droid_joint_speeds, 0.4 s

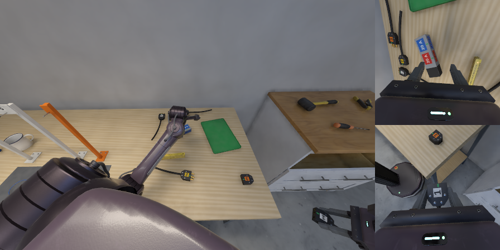R joints 27 76 -39 86 -70 23 12, 434 -382 925, 10 56 -82, 99 -17 1, 50. L joints 9 14 -6 106 29 -97 101, 531 309 948, 31 17 -94, -79 -51 -35, 66. Torso joints 801. Base. Head 29 47. Camera 125 37 1512, 60 33 -73, 49 -87 0

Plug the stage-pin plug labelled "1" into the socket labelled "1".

[0.00, 0.00, 0.00, 0.00, 0.00, 0.00, 0.00, 0.64, 0.28, -0.25, 0.57, -0.50, 0.34, 0.48, 0.25, 0.40, 0.000, 0.000, 0.000, 0.000, 0.00, 0.00]
